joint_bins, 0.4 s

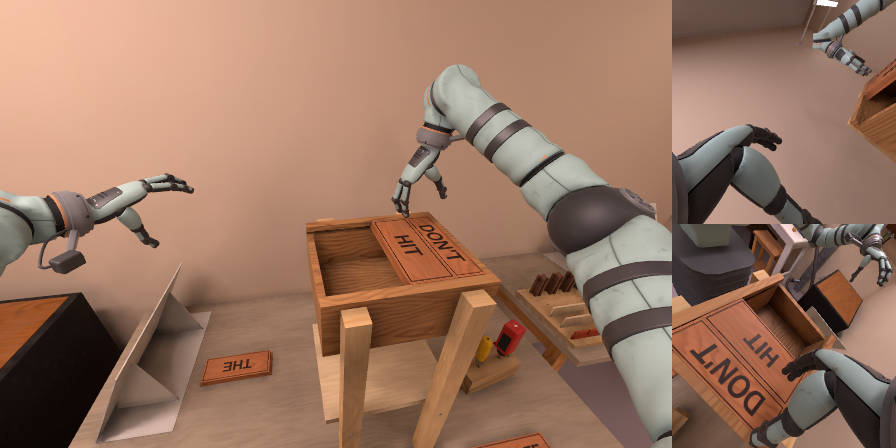R joints 89 50 -49 54 151 -143 -8, 538 -279 1342, 2 -39 -92, -3 92 -39, 72, tips 13 -3 104, 17 82 106, 4 81 105. L joints 43 54 -8 107 93 -60 12, 541 201 1356, 51 -42 -75, -55 51 -66, 81, tips 13 15 100, 18 -94 101, 3 -94 103. Torso joints 423. Base. Head -10 30. Camera 86 -17 1581, 85 -15 -51, -17 -99 0

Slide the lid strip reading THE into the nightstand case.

130 126 127 129 128 129 131 227 128 128 128 128 128 128 128 128 128 125 129 131 126 133 129 123 255 128 128 128 128 128 128 128 128 128 128 130 166 135 128 128
